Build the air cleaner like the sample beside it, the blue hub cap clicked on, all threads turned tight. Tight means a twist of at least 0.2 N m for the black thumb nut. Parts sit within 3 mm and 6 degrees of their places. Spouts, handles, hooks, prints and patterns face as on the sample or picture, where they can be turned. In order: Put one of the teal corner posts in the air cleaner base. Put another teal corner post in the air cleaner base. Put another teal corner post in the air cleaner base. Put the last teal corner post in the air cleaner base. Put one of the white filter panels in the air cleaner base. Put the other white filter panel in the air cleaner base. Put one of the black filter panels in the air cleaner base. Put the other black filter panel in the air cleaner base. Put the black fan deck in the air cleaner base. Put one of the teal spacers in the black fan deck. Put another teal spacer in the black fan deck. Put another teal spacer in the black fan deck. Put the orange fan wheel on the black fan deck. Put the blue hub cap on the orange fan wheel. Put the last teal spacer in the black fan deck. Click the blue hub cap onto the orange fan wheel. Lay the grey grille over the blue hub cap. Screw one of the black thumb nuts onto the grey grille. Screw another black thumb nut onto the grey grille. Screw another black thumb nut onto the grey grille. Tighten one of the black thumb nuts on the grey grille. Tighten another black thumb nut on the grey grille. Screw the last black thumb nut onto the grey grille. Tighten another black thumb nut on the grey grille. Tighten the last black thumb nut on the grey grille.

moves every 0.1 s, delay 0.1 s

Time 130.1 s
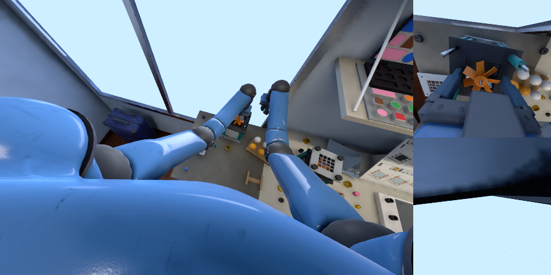C563 R587670392507596528597500475015e567622297 L546677373500600500592500462091e494620313

L499489499
L500484500
R498499499 L499479501501500500460
R489494500500499500500 L492472504504500498460
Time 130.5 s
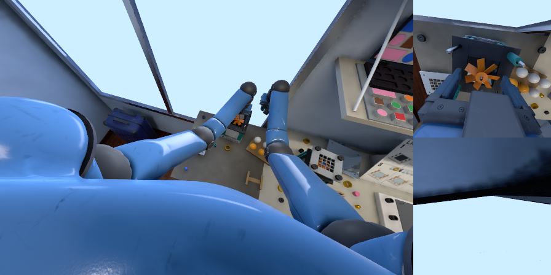C563 R587670392507596528597500475015e567623297 L546671373500600500592500462091e494620313

R478489500500498500500 L482469505506501497460
R465482500500496500500 L469472498508501497500
R455478500500495500500 L460478489509501496500
R452477500500495500500 L457490480509501496460
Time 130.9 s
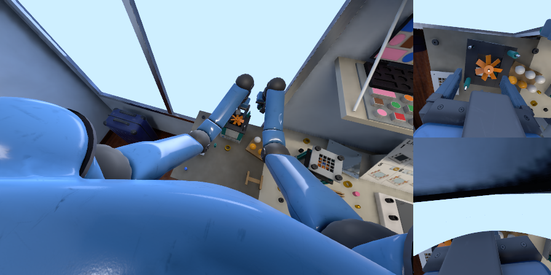C563 R575665392506596529598500479015e561623297 L536659373504599510592500461074e485630306

R452478499500495501500 L458500473509501497467
R452479499500495501500 L460507470507500497500
R453481500500495500500 L462511468506500498500
R454487501500496500500 L464516467505500498500
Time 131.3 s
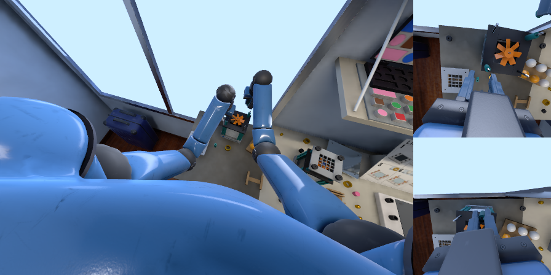C563 R554655392504596529599500486015e553623298 L518659362510597523592500460034e470643289

R458493501500496500500 L465518466504499498500
R470501500500497500500 L465519466
R484508499500498500500 L466521466500499500500
R494508499 L468523465499498501500
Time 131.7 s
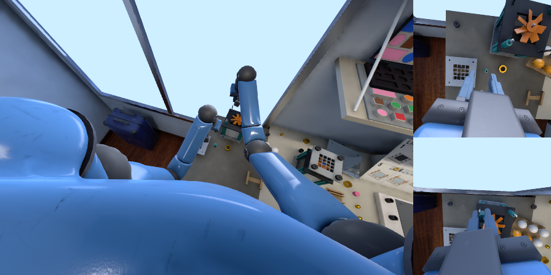C563 R539653392503596529600500491015e547622299 L503667347512595528592500461034e455648269

R499504500500499501500 L470524465498498501500
L470525465497497502500
L469526466495497502500
L469528466494497503500
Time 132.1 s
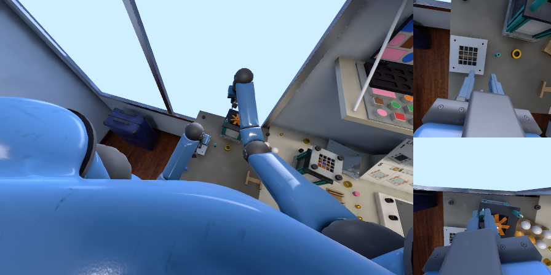C563 R538655392502596529600501493015e546622298 L491676333510596526593500464034e445648254

L470529466493496503500
L471530466491496503500
L472532468491496503500
L474532471491496503500
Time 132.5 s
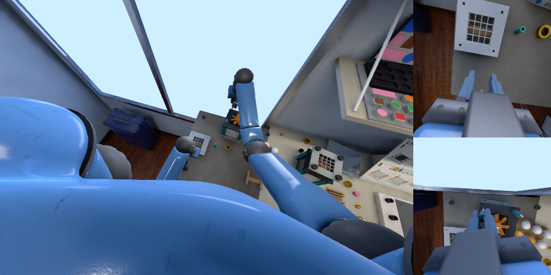C563 R538655392502596529600501493015e547622298 L476691316505599513595500469034e438644236

L477529475491496503500
L483523482493497502500
L489516489495498502500
L494508495
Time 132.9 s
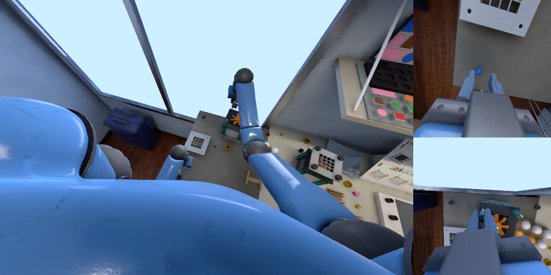C563 R538655392502596529600501493015e547622298 L468703306501600502597499475034e439642230

L498503498
hold
hold
hold
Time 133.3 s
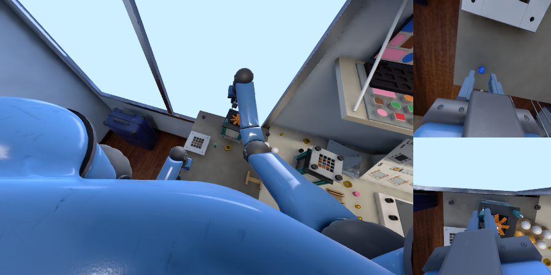C563 R538655392502596529600501493015e547622298 L467704305500600501597500475034e438642230

R501506501 L499512500
R501511502 L499524500
R500511501 L499524499
R500509500 L500517499500500500466
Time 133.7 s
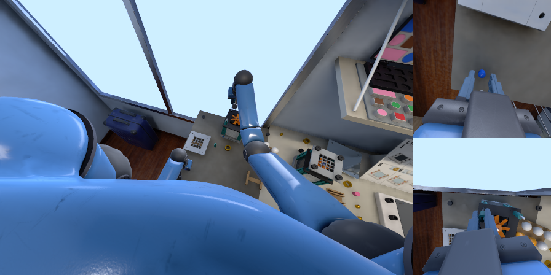C563 R538659392502596529600501493015e547622298 L466712305500600501597500475034e439642230

R500508500 L500509500
R500507500 L500502500
R500507500
R500506500
